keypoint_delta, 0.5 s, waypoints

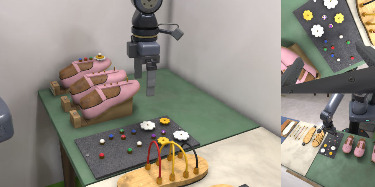R 17 324 728, 1 100 -1, 27 -1 -96, 110. Camera 508, 1 44 90, 100 -2 0

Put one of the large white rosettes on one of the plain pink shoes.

R510537523509498504494500500
